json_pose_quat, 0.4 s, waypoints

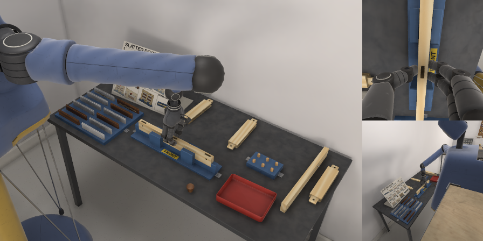R 587 -429 72, 1 1 -100, -100 0 -1, 16, tips 0 -19 176, 15 19 178, -15 19 178. Base. Camera -500 -1289 1331, 61 46 -64, 61 -79 0
{"arm": {"position": [0.587, -0.429, 0.072], "rotation": [0.008, -0.706, 0.708, -0.002], "gripper": 0.016, "thumb": [0.000, -0.019, 0.176], "index": [0.015, 0.019, 0.178], "middle": [-0.015, 0.019, 0.178]}, "base": [0.000, 0.000, 0.000]}

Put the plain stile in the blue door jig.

{"arm": {"position": [0.586, -0.429, 0.070], "rotation": [0.008, -0.706, 0.708, -0.003], "gripper": 0.019, "thumb": [0.000, -0.022, 0.176], "index": [0.015, 0.021, 0.178], "middle": [-0.015, 0.021, 0.178]}, "base": [0.000, 0.001, 0.000]}
